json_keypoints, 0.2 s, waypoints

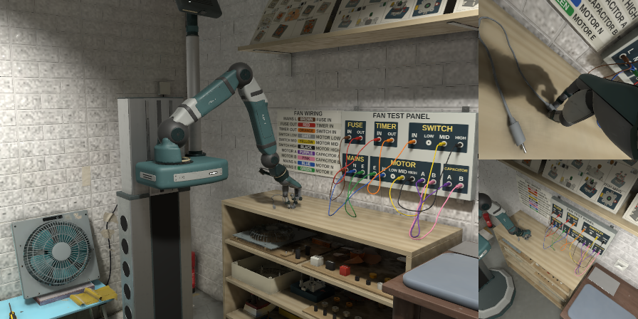R 173 503 15, 1 0 -100, 24 97 1, 1, tips 15 35 124, 16 58 125, 6 44 74. Base. Camera 1405 -808 457, -76 63 -14, 64 77 -1
{"arm": {"points": [171.5, 502.1, 134.9, 170.1, 492.3, 14.8, 175.1, 512.7, 15.0], "thumb": [15.4, 34.9, 124.2], "index": [16.0, 58.0, 125.5], "middle": [6.3, 43.7, 73.8]}, "base": [0.0, 0.0, 0.000]}

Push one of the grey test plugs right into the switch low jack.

{"arm": {"points": [168.1, 503.3, 132.7, 169.8, 493.2, 12.8, 174.0, 512.7, 12.8], "thumb": [15.4, 43.0, 121.7], "index": [16.9, 49.8, 122.9], "middle": [6.3, 43.6, 71.2]}, "base": [0.2, 0.0, 0.000]}
